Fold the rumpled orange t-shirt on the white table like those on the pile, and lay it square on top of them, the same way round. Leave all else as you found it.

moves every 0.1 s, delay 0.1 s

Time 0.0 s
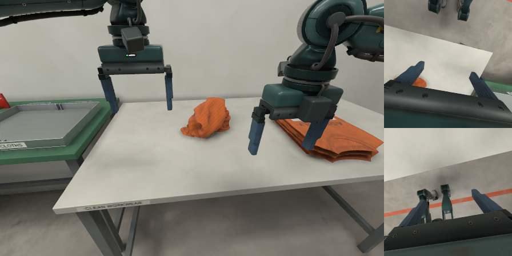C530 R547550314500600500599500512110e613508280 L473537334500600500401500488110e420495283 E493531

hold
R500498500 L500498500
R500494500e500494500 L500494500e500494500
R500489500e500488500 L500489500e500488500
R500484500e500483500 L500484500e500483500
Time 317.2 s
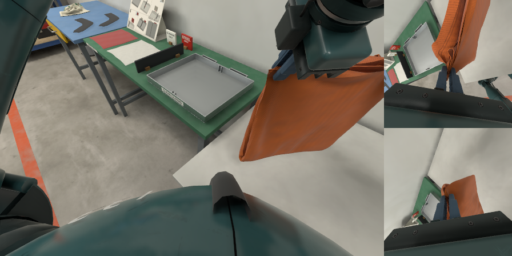C549 R602538319514585550501550414008e633517234 L541539318506586550501550414008e466495310 E510550

R498495482505511500500 L499495506505511500500
R498497484504510500500 L500497506504510500500
R498498487503509499500e500498494 L500498505503509500500
R499499490502507499500 L500499504503507500500
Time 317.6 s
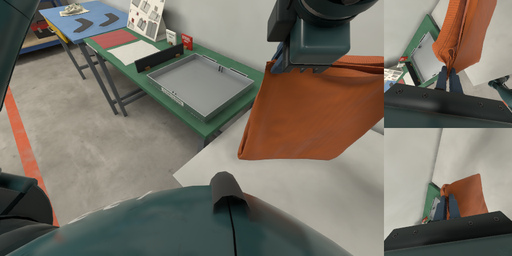C549 R601537312523582553488556418008e634519230 L541537320514583554488555417008e461495311 E510550

R499499493501505500500 L500499502502505499500
R500500496 L500500501
R499500499500501500500
hold
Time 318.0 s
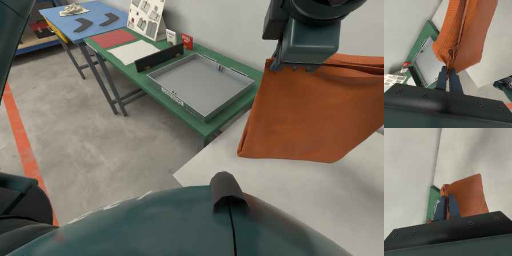C549 R600536310526581552484557420008e634518229 L541536321518582555484557420008e459495312 E510550

R500500500
hold
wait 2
L500499499
hold
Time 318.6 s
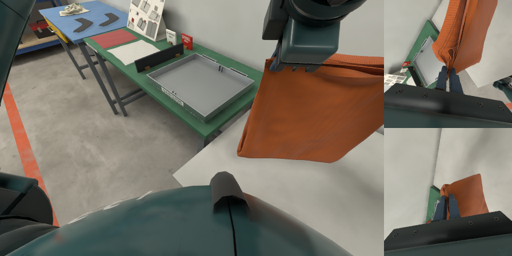C549 R600536310526581552484557420008e634518229 L541537321518582554484557419008e459496312 E510550

hold
L500500500
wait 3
B499500499
B496497492
B489494480
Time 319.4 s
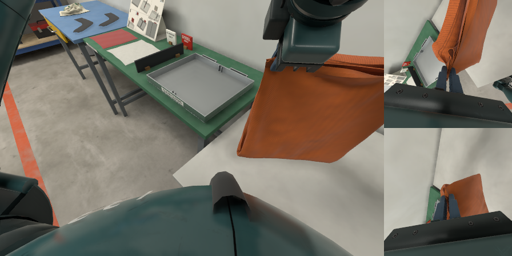C549 R600536310526581552484557420008e634518229 L541536321518582554484557419008e459495312 E510550

B482490467
B475487455
B469484445
B464481436
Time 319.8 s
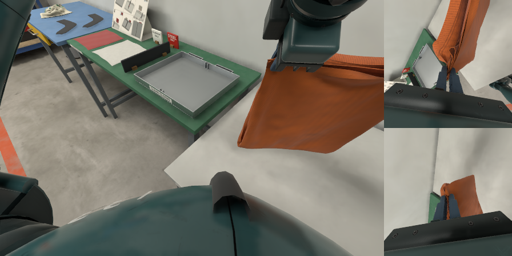C549 R600536310526581552484557420008e634518224 L541536321518582554484557419008e461495311 E510550

B460479429
B458479425
B457479422
B456479421
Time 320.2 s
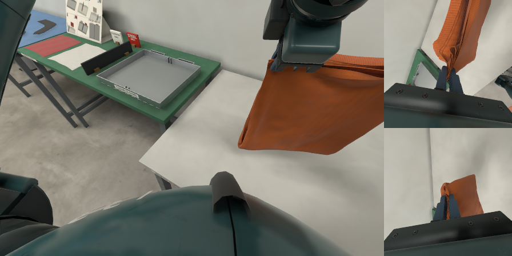C549 R600536310526581552483557420008e633518229 L541536321518582554484557419008e459495312 E510550

B457479423
B459479427
B464481434
B468483441
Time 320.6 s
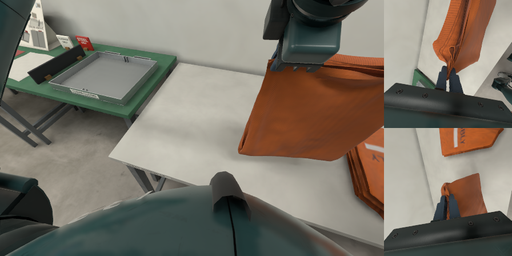C549 R600536310526581553484557420007e633518229 L541536321518582555484557420008e459495312 E510550

R499499500500501500500 B473486451
B479489463
R499500501 B486493475
B494497488
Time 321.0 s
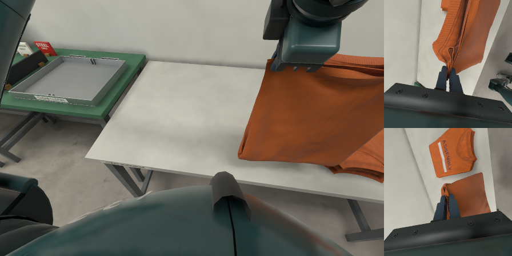C549 R600536310526581553483558420007e633518229 L541536321518582555484557420008e459495312 E510550

hold
hold
hold
hold
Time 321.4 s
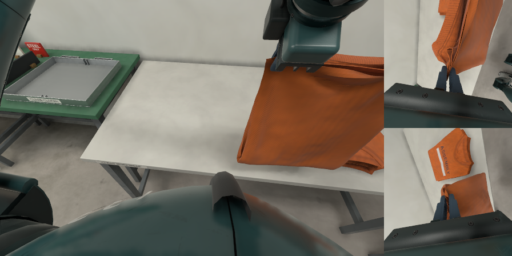C549 R600536310526581552483557420007e634518228 L541536321518582554484557419008e459495312 E510550

hold
hold
hold
hold
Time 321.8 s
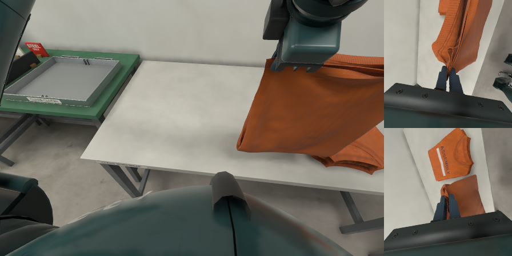C549 R600536310526581552483557420007e634518229 L541536321518582555484557420008e459495312 E510550

hold
hold
hold
hold
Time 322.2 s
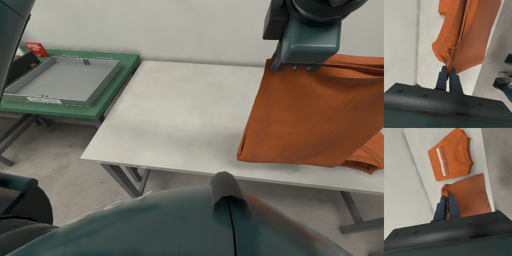C549 R600536310526581552483557420007e634518229 L541536321518582554484557419008e459495312 E510550

hold
hold
hold
hold
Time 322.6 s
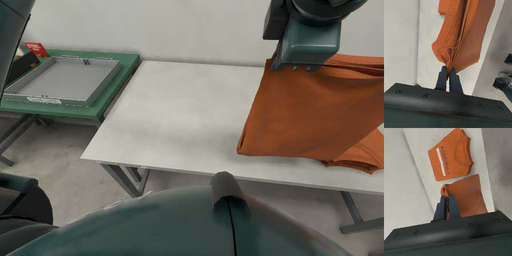C549 R600536310526581552483557420007e634518229 L541536321518582555484557419008e459495312 E510550

hold
hold
hold
hold
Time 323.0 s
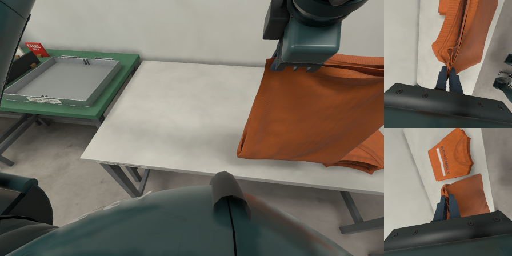C549 R600536310526581552483557420007e634518229 L541536321518582555484557420008e459495312 E510550

hold
hold
B500497500
B501492500
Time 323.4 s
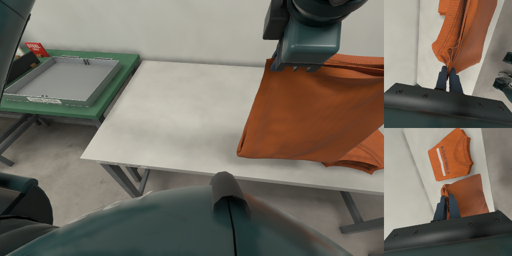C549 R600536310526581552483557420007e634518229 L541536321518582555484557420008e459495312 E510550

B501487500
B501483500
B501480500
B502476500
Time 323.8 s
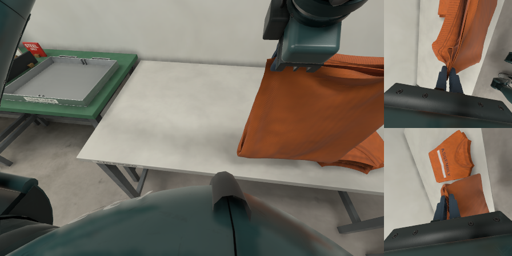C549 R600536310527581552483557420007e634518229 L541536321518582554484557419008e459495312 E510550

B502472500
B502469500
B502467500
B502465500
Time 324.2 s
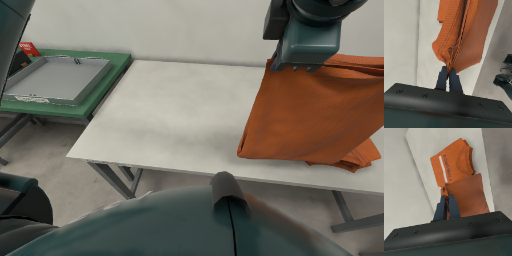C549 R600536310527581552483557420007e634518229 L541536321518582554484557419008e459495312 E510550

B502464500
B503462500
B503461500
B503461500
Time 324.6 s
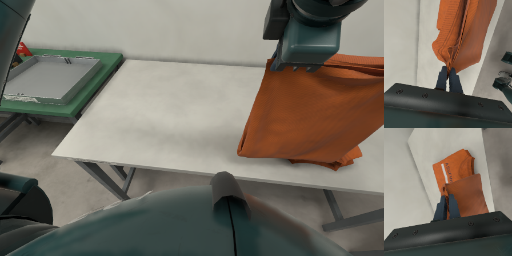C549 R600536310527581552483557420007e636518229 L541536321518582554484557419008e461495312 E510550

B502462500
B502462500
B502464500
B503465500
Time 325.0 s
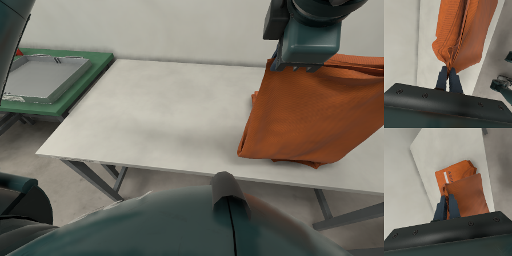C549 R600536310526581552483557420007e634518229 L541536321518582555484557420008e459495312 E510550

B502468500
B502470500
B502474500
B502477500
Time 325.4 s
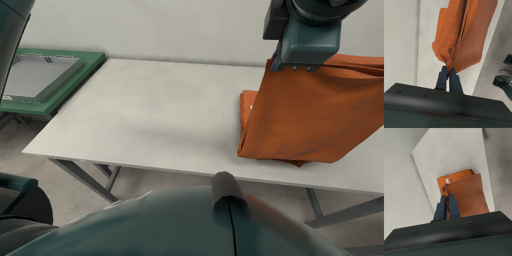C549 R600536310526581552483557420007e633518229 L541536321518582555484557419008e459495312 E510550

B501481500
B501485500
B500490500
B500494500
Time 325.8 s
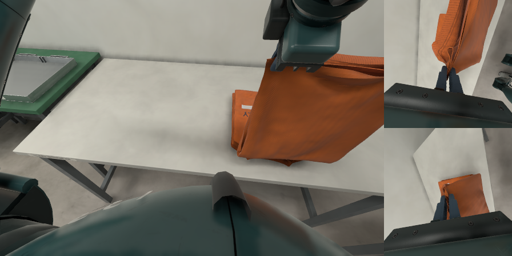C549 R600536310526581552483557420007e633518229 L541536321518582555484557420008e459495312 E510550

hold
hold
hold
hold
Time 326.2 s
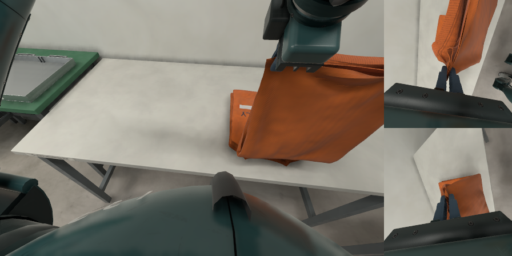C549 R600536310526581552483557420007e634518229 L541536321518582555484557420008e459495312 E510550

R499500500 L499500500 B500499500
R498500500 L498500500 B500497500
R496500500 L496500501 B500496500
R496500501 L496500501 B500495500
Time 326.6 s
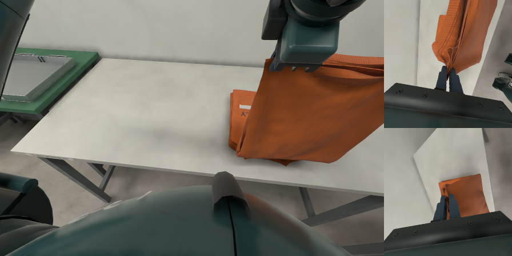C549 R600536310527581552483557420007e633518229 L540536321518582555484557420008e459495312 E510550

R494500501 L494500501 B500494500
R493499501 L493500500 B500493500
R492500501 L492500501 B500493500
R492500501 L491499501 B500492500
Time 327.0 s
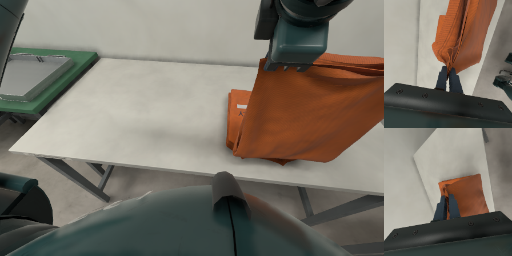C549 R597536310527581552483557420007e633516231 L538537322518582554484557420008e456496313 E510550

R490500502 L490499501 B501490500
R489499502 L489500502 B501489500
R489500502 L489500502 B500488500
R487500502 L487500502 B500488500
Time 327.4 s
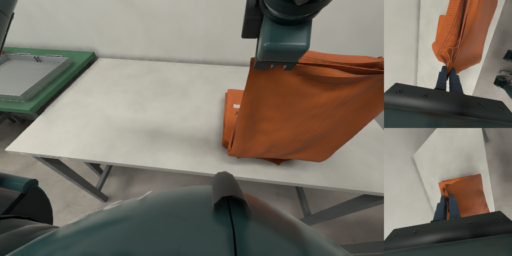C549 R593536311527581552483557420007e631513234 L533537322518582554484557419008e451496313 E510550

R486499501 L486499502 B500487500
R486500502 L486500502 B501486500
R486501502 L486500503 B501485500
R485500502 L485500503 B500485500
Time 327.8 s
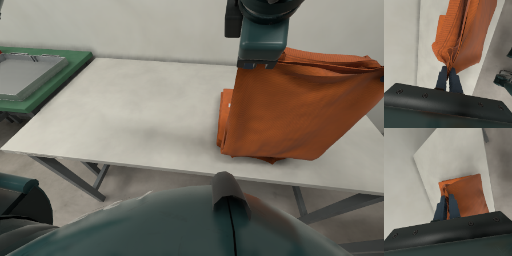C549 R587536312527581552483557420007e630510238 L528536323518582554484557419008e446496314 E510550

R483499503 L483500502 B500484500
R483499502500500501500e493488509 L483499502 B500484500
R484500502e492488509 L484500503 B501483500
R483500503e492488511 L483500503 B501483500
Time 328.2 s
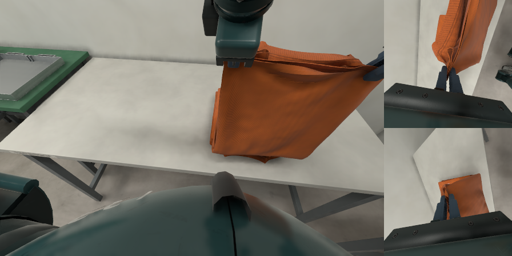C549 R580536313526581552483557420007e627505243 L521536324518582554484557419008e439497314 E510550

R483500503 L483500502 B500482500
R482500503 L482500503 B500483500
R482500502 L482499502 B500483500
R482500502 L482499503 B501482500
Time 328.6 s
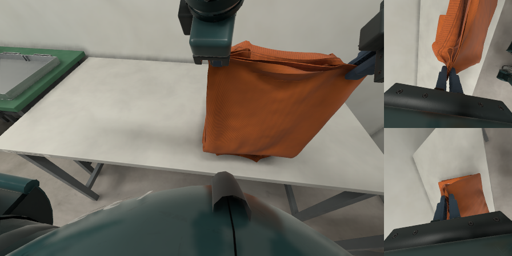C549 R573536314527581552483557420007e623501248 L513536326518582554484557419008e431499314 E510550

R482500503 L482500503 B501482500
R483500503 L483500502 B501482500
R483500503 L483500502 B500483500
R483499502 L483500503 B500483500
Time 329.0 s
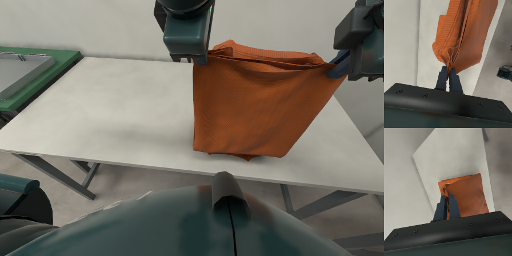C549 R565536315527581552483557420007e618497254 L506536327518582554484557419008e423501313 E510550

R484500502e488490509 L484500503 B500484500
R484500502e488490508 L484500503 B501484500
R484500502e488492509 L484500502 B501485500
R485499502500499500500e489493509 L485500502 B500485500
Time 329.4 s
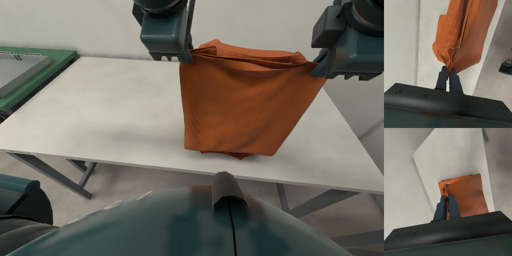C549 R558536316527581552483557420007e613492258 L499536328518582554484557419008e416503311 E510550

R486500502 L486500502 B500486500
R487500501 L487499502501500500500 B500487500
R487500502 L487499502 B501487500
R488500502 L488500502 B500488500
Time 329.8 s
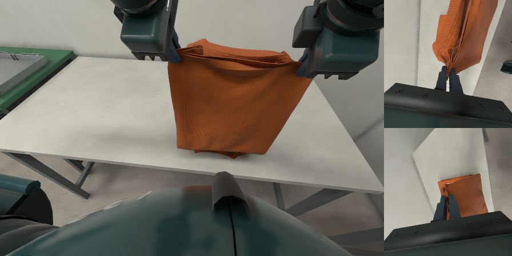C549 R553536317527581552484557420007e609490262 L494537329519582554484557420008e411505309 E510550

R489500502 L489500502 B500489500
R490500501 L490500501e490500493 B500490500
R491499501 L491500501 B501491500
R492500501 L492500501 B500492500
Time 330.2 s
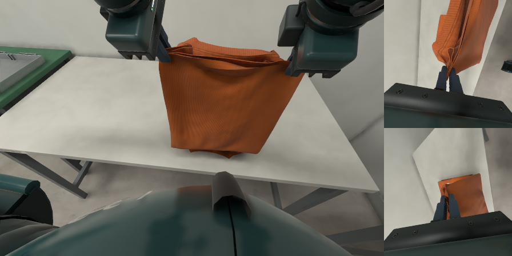C549 R549536318527581553483558420007e605488265 L489537330519582555484557420008e406507307 E510550

R493500501 L493500501 B500493500
R494500501 L494500501 B500494500
R496500501 L495499501 B500495500
R497500501 L496500501
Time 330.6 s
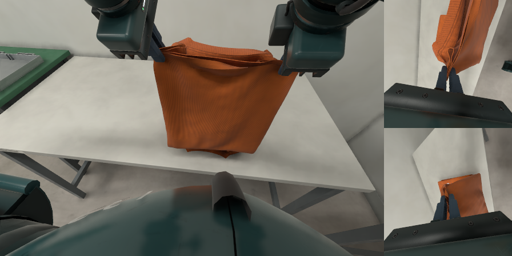C549 R545536319527581553483558420007e602487267 L486537330519582555484557420008e403508306 E510550

B500498500
R498499499
R499500500
hold
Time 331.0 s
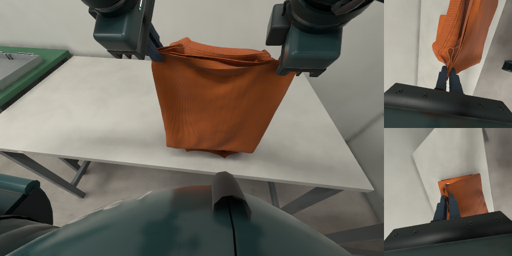C549 R544536319527581553483558420007e602487267 L485537330519582555484557420008e402508305 E510550

hold
hold
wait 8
R501500506501500500500 L501500506501500500500
R503500513 L502500513502500500500
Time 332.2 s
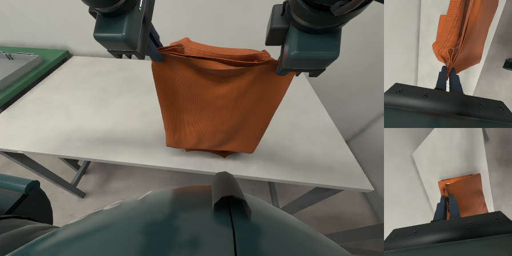C549 R544536319527581553484558420007e602487268 L485537330519582555484557420008e402508305 E510550

R504501520502500500500 L504500520503500500500
R505500525504500499500 L505500525503500500500
R506500529504500499500 L506500529504500499500
R506500531504500499500 L506499532504500499500
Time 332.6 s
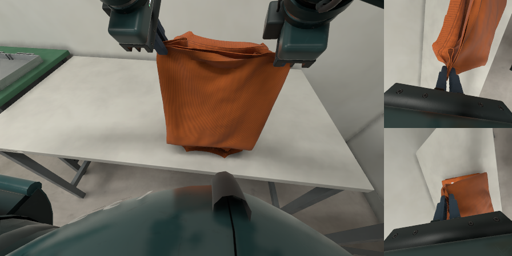C549 R546536328527578556484561422007e602489270 L487537340518579558485561422008e404509307 E510550

R507501532505500499500 L507499532505500499500
R507501533505500499500 L507499533505500499500
R507500532505500500500e497505507 L507500532505500499500
R506500532504500500500e496504507 L506500532504500499500
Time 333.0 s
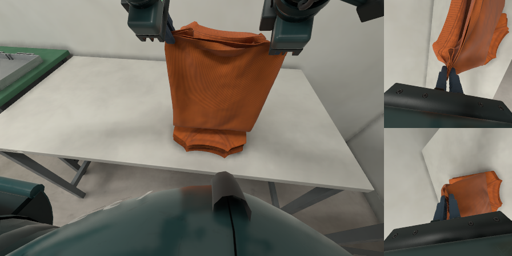C549 R549537342528575560485566426007e601492273 L490537353519575563486566426008e406512310 E510550

R506500532505499499500e495505508 L506499532504500499500
R506501532505500499500e495506509 L506499532505500499500
R506501532504500499500 L507500532505500499500
R506500533504500499500 L507500532505500499500
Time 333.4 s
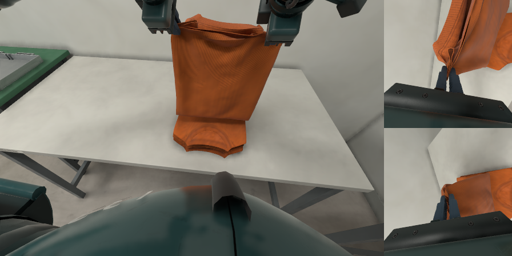C549 R552537356529571565486570430007e599494277 L493537367520571567486570430008e410513312 E510550

R506500533505500499500 L506500533504500499500e509501505
R506501532505500500500 L506500533504500499500
R506502532504500500500 L506500532505500499500
R506502532504500499500 L506501532505500499500
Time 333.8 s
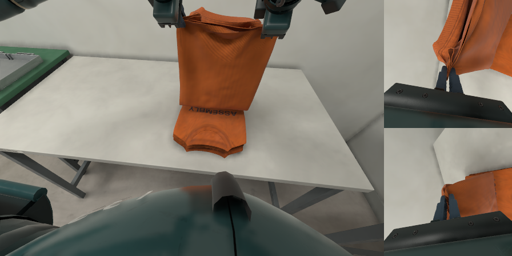C549 R555537368529567568487574434007e596497282 L495537379521568571487573433008e415514315 E510550

R506502532505500499500 L506502532504500499500
R506503532505500499500 L506502532504500499500
R506503533504500499500 L507502532504500499500
R506504532504500500500 L506502532504500499500
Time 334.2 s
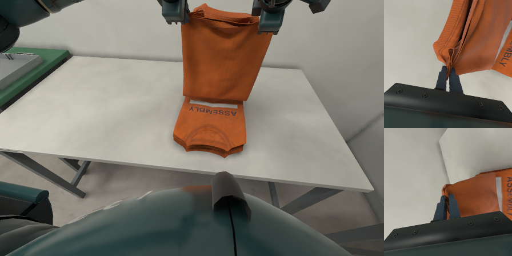C549 R557538382530562572488577438007e592502287 L498538393521563574488577438008e421517318 E510550

R506503532504500500500 L506503532504500499500
R506504532504500499500 L506503531505500499500
R505504529504499499500 L505503528504500499500
R504503524504499499500 L504502525503500499500
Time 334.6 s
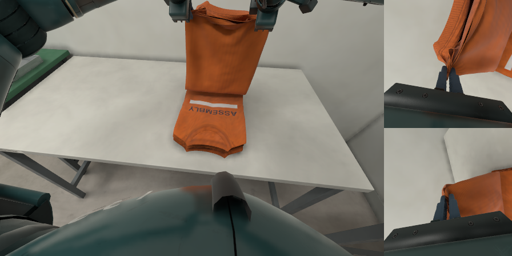C549 R560539396531559575489580442007e585507292 L501539407522559578489581442008e429519321 E510550

R503502518503500500500 L504501519503500499500
R502502513 L503500512
L501500506
R500500502501500500500
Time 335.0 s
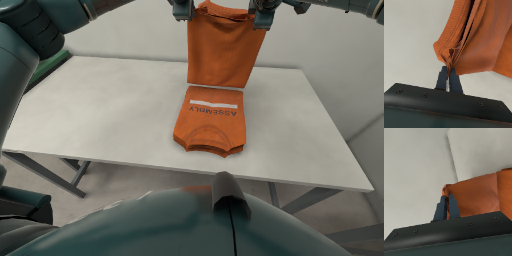C549 R562541404530556577489582444007e581511296 L502540415522556580490583445008e434521322 E510550

R500499500
hold
hold
L500500500
